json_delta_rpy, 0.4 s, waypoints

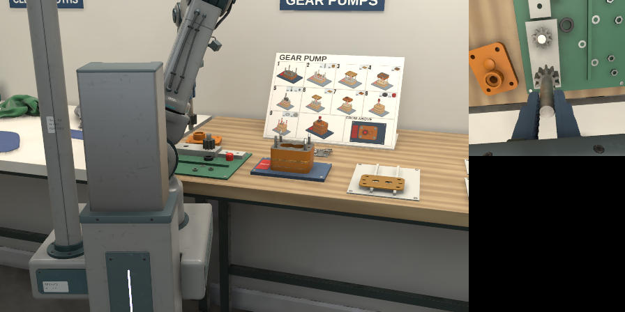R 480 -52 181, 0 1 -100, -95 30 0, 15. Camera -1068 -212 492, 95 2 -31, 2 -100 -1

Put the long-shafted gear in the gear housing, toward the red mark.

{"arm": {"position": {"x": -68.7, "y": -131.0, "z": 58.8}, "grip": 0.00}}
